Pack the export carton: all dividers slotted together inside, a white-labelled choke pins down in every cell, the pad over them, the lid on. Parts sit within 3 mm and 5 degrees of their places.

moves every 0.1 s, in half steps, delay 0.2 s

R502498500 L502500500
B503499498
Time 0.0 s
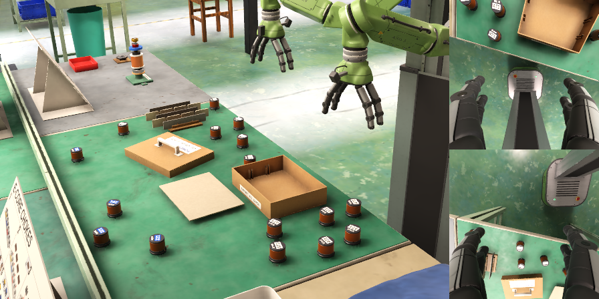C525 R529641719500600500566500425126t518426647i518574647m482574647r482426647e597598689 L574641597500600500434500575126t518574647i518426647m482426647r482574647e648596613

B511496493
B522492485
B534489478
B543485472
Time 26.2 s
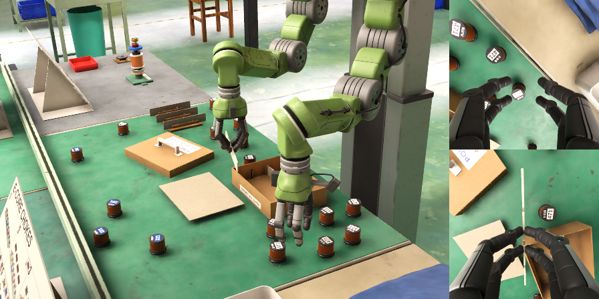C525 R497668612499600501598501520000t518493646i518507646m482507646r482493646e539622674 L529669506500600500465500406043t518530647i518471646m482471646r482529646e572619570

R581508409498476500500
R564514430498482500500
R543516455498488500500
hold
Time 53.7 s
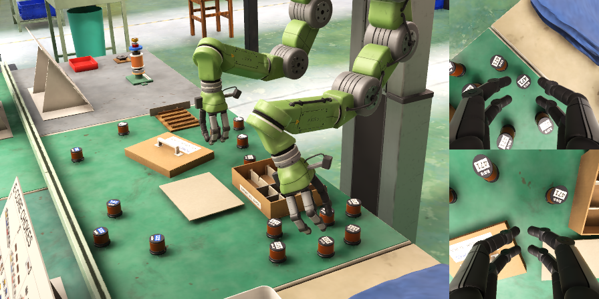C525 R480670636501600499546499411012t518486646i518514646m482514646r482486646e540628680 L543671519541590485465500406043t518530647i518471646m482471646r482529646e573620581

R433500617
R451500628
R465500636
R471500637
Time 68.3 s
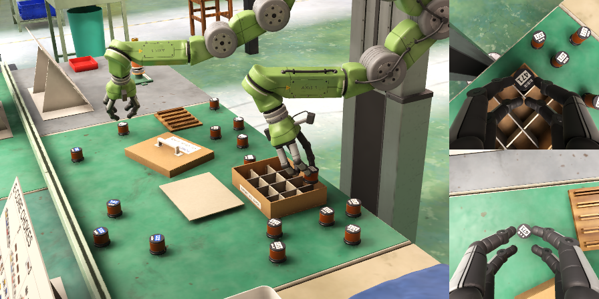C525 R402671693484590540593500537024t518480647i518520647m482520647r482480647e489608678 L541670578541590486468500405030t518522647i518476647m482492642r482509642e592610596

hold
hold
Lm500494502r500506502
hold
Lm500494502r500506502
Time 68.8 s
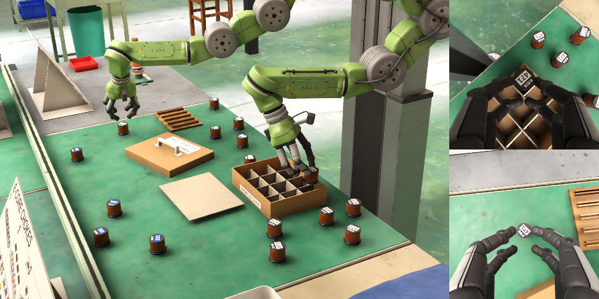C525 R402671693484590540593500537024t518480647i518520647m482520647r482480647e489608677 L541670578541590486468500405030t518522647i518476647m482491642r482509642e592610596

Lm500494502r500506502
Lm500494502r500506502
Lm500494502r500506502
Lm500495501r500506501
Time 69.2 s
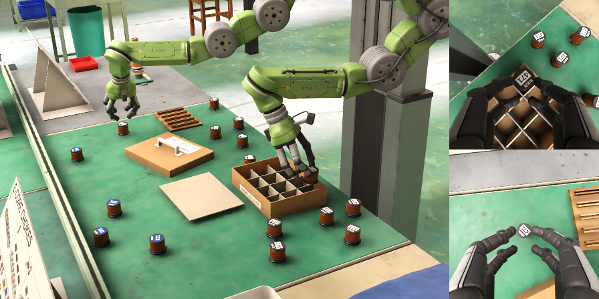C525 R402671693484590540593500537024t518480647i518520647m482520647r482480647e489608677 L541670578541590486468500405030t518522647i518476647m482484645r482516645e592610596

hold
hold
hold
R502520500t500498500i500502500m500502500r500498500 L502522500
R502542499t500492500i500508500m500508500r500493500 L500546500500498500500e492522500
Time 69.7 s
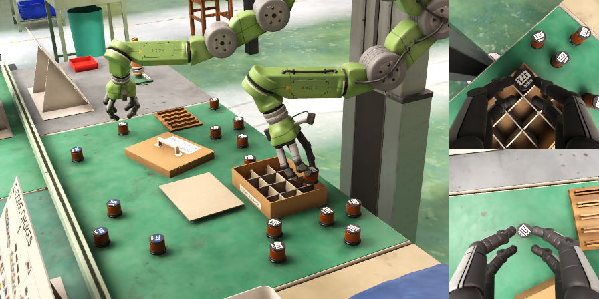C525 R402671693484590540593500537024t518480647i518520647m482520647r482480647e489608677 L541670578541590486468500405030t518522647i518476647m482479646r482522646e592610596

R504554499t500491500i500509500m500509500r500491500 L500556500
R502550499500500500500 L500548500
R502538500 L502534500
R502526500 L504522501
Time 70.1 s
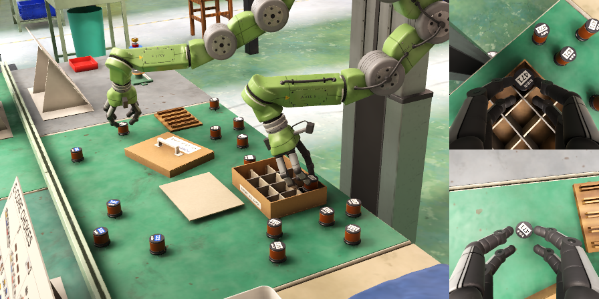C525 R402678693484590541593500537036t518474647i518526647m482526647r482475647e488610677 L541678578542590486468500405030t518522647i518476647m482478646r482523646e591614596

L504510499
hold
hold
R504498499
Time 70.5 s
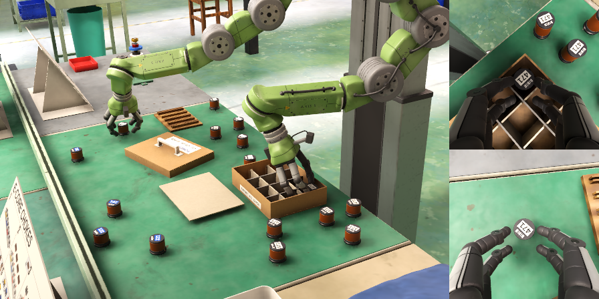C525 R402684693484590541593500537042t518471647i518529647m482529647r482471647e487610677 L541683578541590486468500405030t518522647i518477647m482478646r482523646e591617596

hold
hold
R502498500
hold
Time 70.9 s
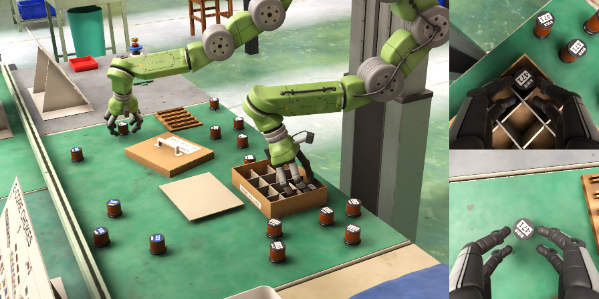C525 R402684693484590540593500537042t518471647i518529647m482529647r482470647e487610677 L541683578541590486468500405030t518522647i518477647m482478646r482523646e591617596

Rt500507500i500494500m500494500r500506500 Lt500495498i500508497m500498500r500502500
Rt500512500i500488500m500489500r500512500 Lt500499500i500501500m500501500r500501500
R502500500t500513500i500488500m500488500r500512500 Lt500501500i500499500m500499500
Rt500502500i500495500m500495500r500505500 Lt500501500i500498500m500499500r500501500
R504496501t500504497i500493497m500497498r500502498 L500490502t500502500i500498500m500497500r500502500
R504488501t500507496i500487495m500494497r500506497 L493472502r500501500
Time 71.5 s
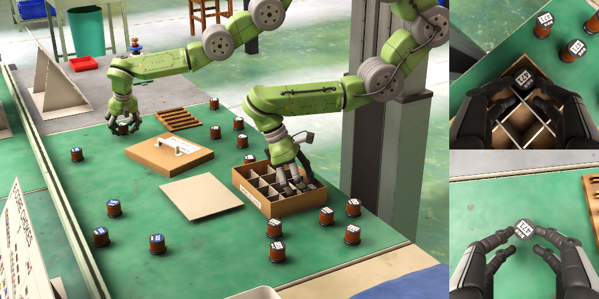C525 R402684693484590540593500537031t518478648i518525648m482521647r482479647e487610677 L541683578541590486468500405032t518523647i518475647m482478646r482524646e591617596

R502464500t500511495i500485494m500491495r500509495 L483448496501498502500
R500432500m500493497r500508497e502496499 L472428482501494504500t500501500m500499500e474452495
R520418487500502500500t500513496i500484495m500494498r500506498e502498500 L453436459504488509500m500499500r500501500e457460491
R553430464500508500500t500512497 L432468435504482516500
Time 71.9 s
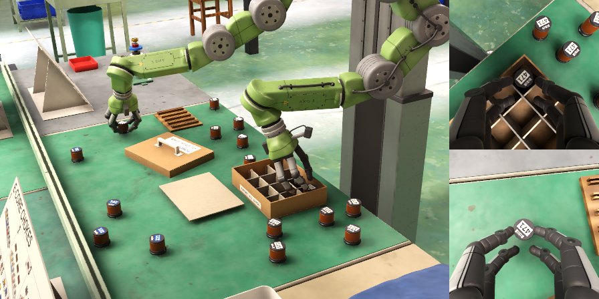C525 R402682693484590540593500537030t518477647i518523647m482514644r482485644e488610677 L539678578541590487469500405035t518525647i518474647m482475646r482525646e590614596

R583458443500512500500 L418496419503478519500
R599480428502514500500 L411502411503476521500
R604492424502516499500 L424500404502474523500
R608500425500516498500 L453500395502474525500
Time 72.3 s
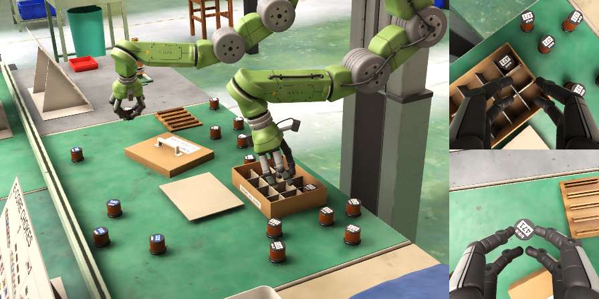C525 R411669687485590540595501532029t518478647i518524647m482509642r482491642e496613676 L526670567533594494480500402036t518526647i518474647m482475646r482526646e579611593

R610500425501518498500 L484500384499474527500
R610500425501520498500 L513498379499474527500
R610498425500520498500 L528498377498476524500
R610500425500520498500 L530500377496478522500
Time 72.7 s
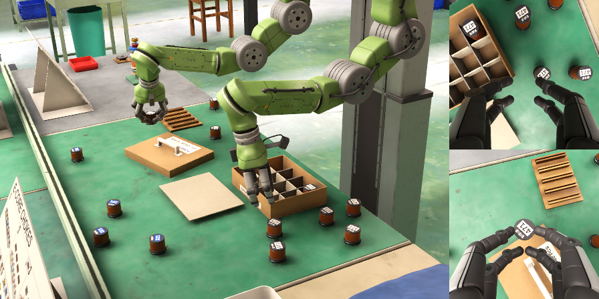C525 R432668672490590542598501522029t518478647i518524647m482509642r482491642e512619672 L514671546519598501498501400036t518526647i518474647m482475646r482526646e569614584

R608500425500522498500 L527500389496482517500
R606502424500522498500 L521500410497486514500
R606502424500522498500 L515498442496492507500
R608502427499520498500 L508498475497496503500
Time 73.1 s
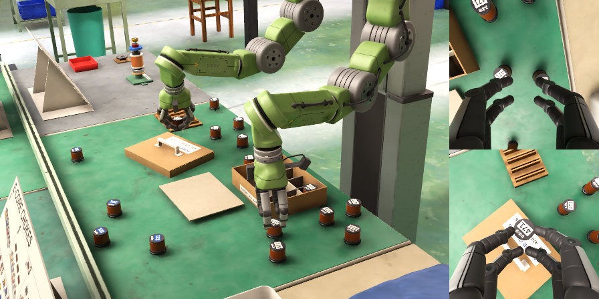C525 R455667657496590543600501508029t518478647i518524647m482509642r482491642e523620670 L519671521504600502514501401036t518526647i518474647m482475646r482526646e570616575

R607500429499520498500 L503498497
R609500429500522498500
R609500429500522498500
R610500427500520498500
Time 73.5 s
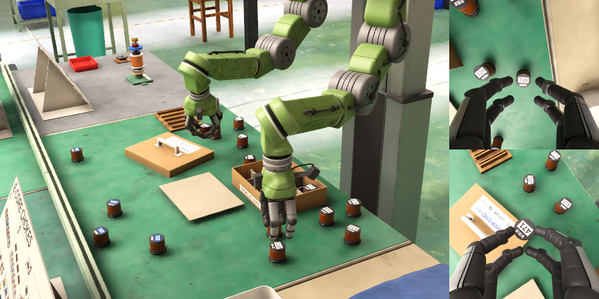C525 R477668641502590543600501494029t518478647i518524647m482509642r482491642e530616669 L521671513500600501518501402036t518526647i518474647m482475646r482526646e570616572

R608500427499518498500
R608500425499518498500
R608500427500516498500
R610500427500516498500
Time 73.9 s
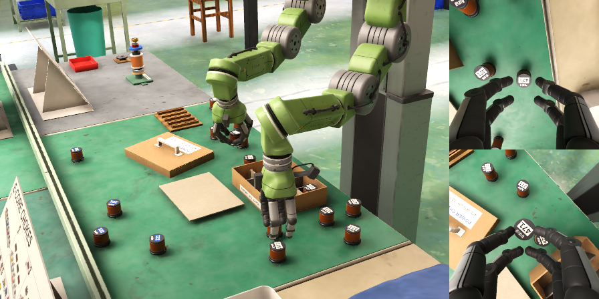C525 R499668626508590543598501480029t518478647i518524647m482509642r482491642e534608665 L521671513500600500518500402036t518526647i518474647m482475646r482526646e570616572

R597504436499514498500
R577512452499510498500
R549512469
R524508488
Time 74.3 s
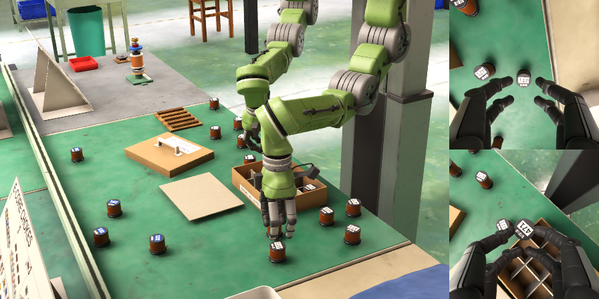C525 R520668611512590542595501470029t518478647i518524647m482509642r482491642e537606658 L521671513500600500518500402036t518526647i518474647m482475646r482526646e570616572

R506502500498502500500
hold
R501498502
hold
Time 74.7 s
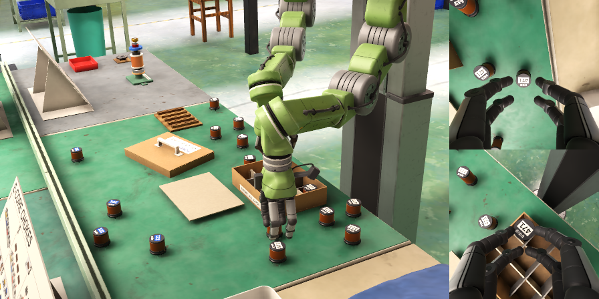C525 R526670607514590541595500468029t518478647i518524647m482509642r482491642e538608656 L521671513500600500518500402036t518526647i518474647m482475646r482526646e570616572

hold
R501500504 L501498502
L501496504
R501498504
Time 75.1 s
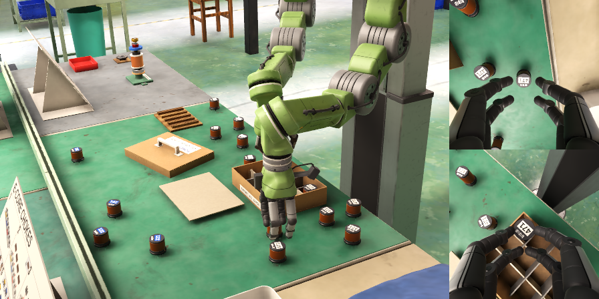C525 R526670607514590541595500468029t518478647i518524647m482509642r482491642e538608656 L521671513500600500518500402036t518526647i518474647m482475646r482526646e570616572

hold
hold
Rm500504502r500494502
Rm500506502
Rm500506502r500494502
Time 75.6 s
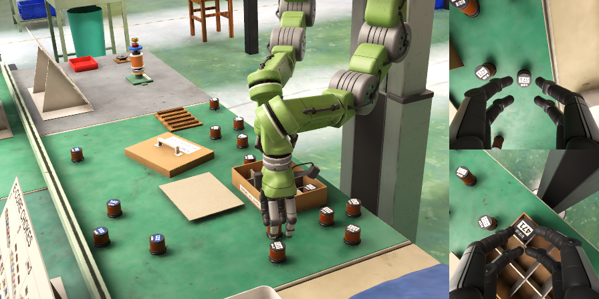C525 R526670607514590541595500468029t518478647i518524647m482509642r482491642e538608656 L521670513500600500518500402036t518526647i518474647m482475646r482526646e570616572

Rm500506502r500494502
Rm500506502r500494502
Rm500506502r500494502
Rm500506501r500494501
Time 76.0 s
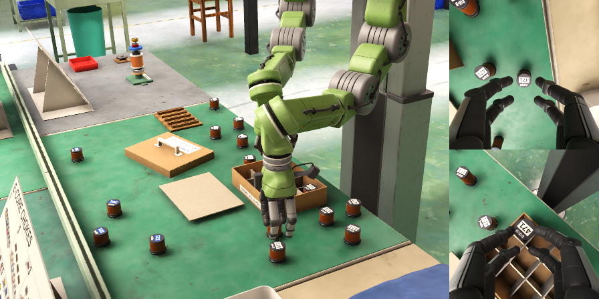C525 R526670607514590541595500468029t518478647i518524647m482515645r482484645e538608656 L521670513500600500518500402036t518526647i518474647m482475646r482526646e570616572

hold
hold
hold
hold
hold
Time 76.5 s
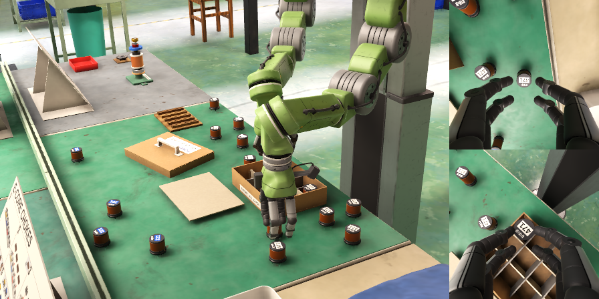C525 R526670607514590541595500468029t518478647i518524647m482522646r482477646e538608656 L521670513500600500518500402036t518526647i518474647m482475646r482526646e570616572

hold
hold
R499498504
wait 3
R501524502e499510496 L500520502i500501500e498518500
R503548505e499520496 L498540501e499520498
R503558505e500512500 L498550501e498524500
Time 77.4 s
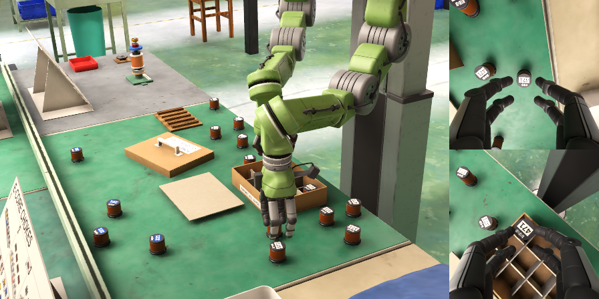C525 R526670607514590541595500468029t518478647i518524647m482522646r482477646e538608656 L521670513500600500518500402036t518526647i518474647m482475646r482526646e570616572

R500546500500500500500e499498498 L498544500e500516500
R501538502 L501536502
R500524502 L501522502
hold
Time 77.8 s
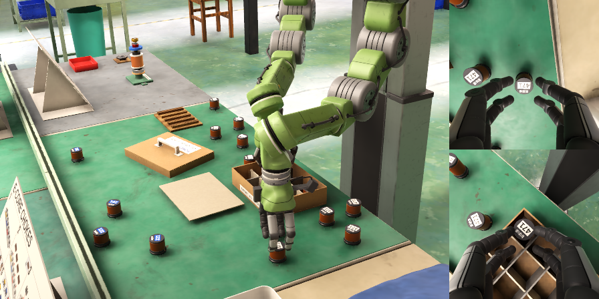C525 R526680608514590542595500468029t518478647i518524647m482522646r482477646e538610655 L520680513500600501518501402036t518526647i518474647m482475646r482526646e569620572

R501502502 L501502502
hold
hold
Rt500509497i500488496m500504500r500496500 Lt500496500i500503500m500502501r500498501
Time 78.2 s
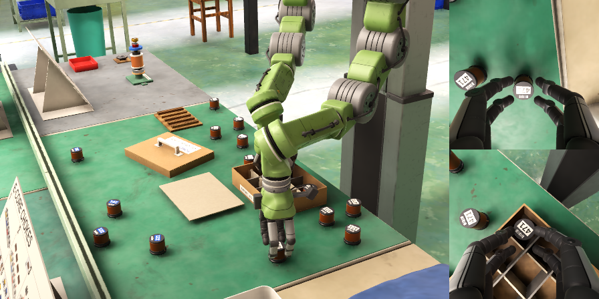C525 R526684608514590541595500468029t518478647i518523647m482522646r482477646e537611655 L520683513500600500518500402036t518526647i518474647m482475646r482526646e570621572

Rt500503499i500496499m500501500r500499500 L501498504t500490500i500509500m500508501r500492501
Rt500499500i500501500 L499498504t500487499i500512500m500511500r500489500
Rt500499500 Lt500493500i500512500m500512500r500487500
Rt500498500i500502500m500501500r500499500 Lt500499500i500502500m500506500r500494500
Rt500498500i500503500m500502500r500498500 Lm500500499r500495500
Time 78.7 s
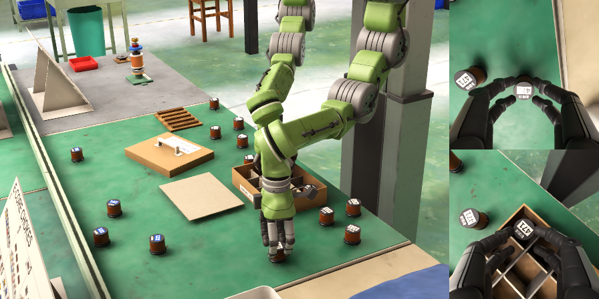C525 R526684608514590542595500468031t519477647i518524647m482524646r482475646e537611655 L520683513500600500518500402021t518518647i518481647m482480647r482520647e570621572

Rm500501500r500499500 Lt500493498i500508497m500507497r500493497
Rt500498500i500504500 Lt500488496i500516494m500514494r500487494
Rt500497500r500501500 Lt500488495i500517493m500516494r500486493
Ri500505500 Lt500491496r500487494
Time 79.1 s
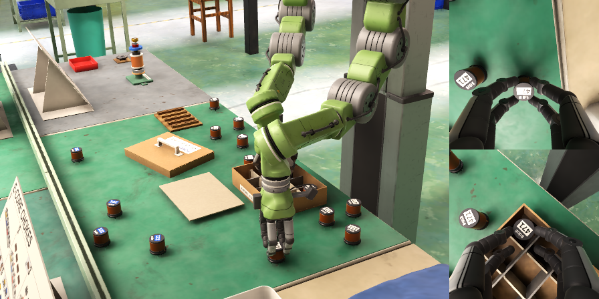C525 R526684608514590542595500468032t519476647i518524647m482525646r482474646e537611655 L520683513500600500518500402016t518516647i518483647m482484647r482515647e570621572

R501498502 L501494502i500515494
R500482498t500497501i500506501 L501482502
R497460497t500497501 L501466502
R491434510495504503500i500501500 L501442502
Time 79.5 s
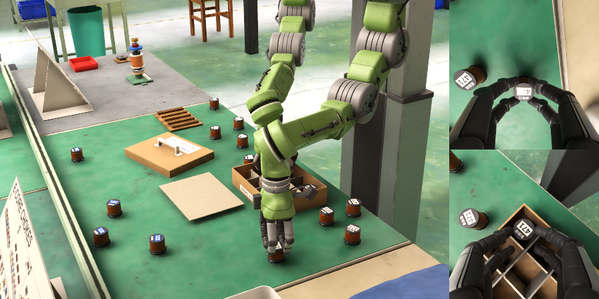C525 R526684608515590542595500468034t519476646i518525646m482525646r482475646e537611655 L520683513500600500518500402012t519513646i518486646m482486646r482514646e570621572

R483426533491510504500t500500499i500497500m500501500r500499500 L500426508t500490496i500515494r500486494
R471446571484516506500 L493428544500496500500t500489495i500517492m500516493r500484493
R461478604481522510500t500501500 L487446583500492500500t499488494i500519491m500518492r500483492
R456498621479526511500t500501500 L481470613500490500500t499487495i500520491m500519492r500482492
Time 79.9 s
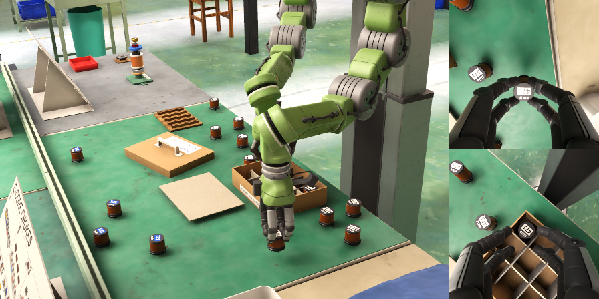C525 R524672609514591538594500465040t519473647i518529647m482525646r482475646e538606659 L520673513500600500518500402012t519513646i518486646m482486646r482514646e570618572

R456502621478528513500 L479488623500490500500
R457502619478528515500 L478500626500488498500
R455502617480528515500 L482500626502486499500
R457502617481526516500 L508500620502486500500
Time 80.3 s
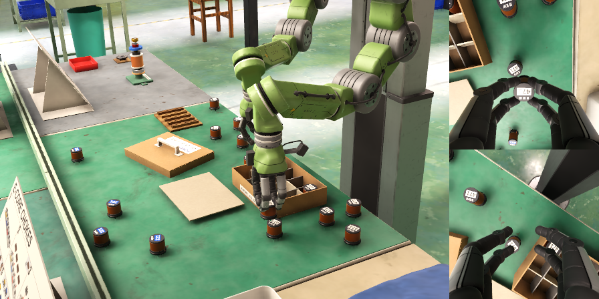C525 R516670631513597520586499449036t519474647i518527647m482526646r482474646e546609685 L516666534500600499524500403011t519513646i518486646m482486646r482513646e574619583

R459502618483524516500 L540502616502486500500
R465502603488520515500 L567500610502486500500
R474500578493514513500 L578500605502488501500
R484500545 L583502602502488501500
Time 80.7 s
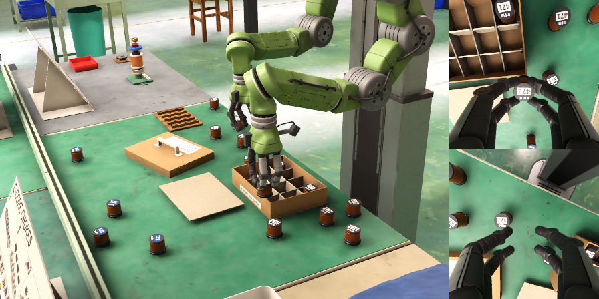C525 R506670654505600503575498434036t519474646i518526647m482526646r482474646e564610699 L517666559500600499534499406011t519513646i518486646m482486646r482513646e584622593

L582504600502488499500
L567510583502492499500
L552516563502494499500
L530514537
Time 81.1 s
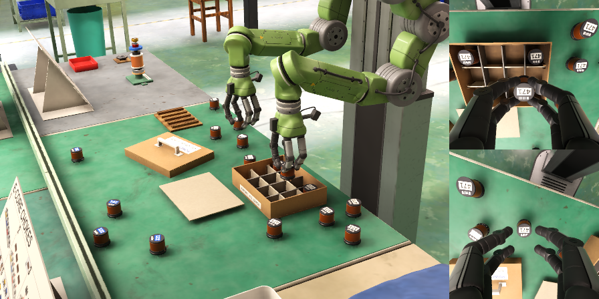C525 R502670664500600499571499430036t519474646i518526647m482526646r482474646e572612697 L533666580499600499542500409011t519513646i518486646m482486646r482513646e605622601

L512506516
Le502492500
hold
hold
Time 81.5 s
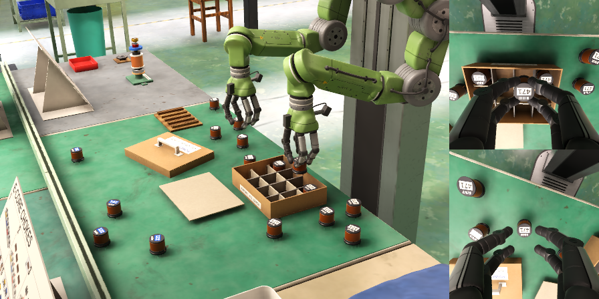C525 R502670664500600500571500430036t519474646i518526647m482526646r482474646e572612697 L540668589499600500544500410011t519513646i518486646m482486646r482513646e615622600

hold
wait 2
R500500498 L499500498
hold
hold
